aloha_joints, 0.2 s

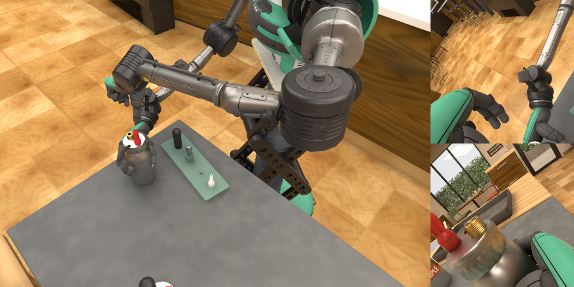R joints 26 -2 -42 56 104 -33 -16, 459 201 92, -29 92 -26, 95 30 1, 48, tips 15 13 123, 21 75 124, 4 78 124, -12 82 121, -27 87 108. L joints 101 67 -105 111 112 -47 -45, 449 168 268, 14 -1 -99, -23 97 -4, 48, tips 15 -15 124, 23 -78 125, 7 -78 125, -10 -40 66, -21 -39 60. Torso joints 362. Base. Camera 355 781 794, -12 -66 -74, -98 18 1
[1.761, 1.165, -1.835, 1.940, 1.946, -0.821, -0.782, 0.50, 0.015, -0.015, 0.124, 0.023, -0.078, 0.125, 0.007, -0.078, 0.125, -0.010, -0.040, 0.066, -0.021, -0.039, 0.060, 0.457, -0.036, -0.727, 0.982, 1.810, -0.568, -0.275, 0.50, 0.015, 0.013, 0.123, 0.021, 0.075, 0.124, 0.004, 0.078, 0.124, -0.012, 0.082, 0.121, -0.027, 0.087, 0.108, 0.362, 0.000, 0.000, 0.000]

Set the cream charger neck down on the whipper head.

[1.813, 1.233, -1.909, 2.109, 1.583, -0.649, -0.218, 0.50, 0.015, -0.015, 0.124, 0.024, -0.079, 0.126, 0.006, -0.079, 0.126, -0.010, -0.040, 0.066, -0.021, -0.039, 0.060, 0.460, -0.037, -0.729, 0.975, 1.808, -0.568, -0.270, 0.35, 0.018, 0.054, 0.113, 0.020, 0.054, 0.120, 0.005, 0.063, 0.120, -0.012, 0.075, 0.120, -0.028, 0.085, 0.109, 0.362, 0.000, 0.000, 0.000]
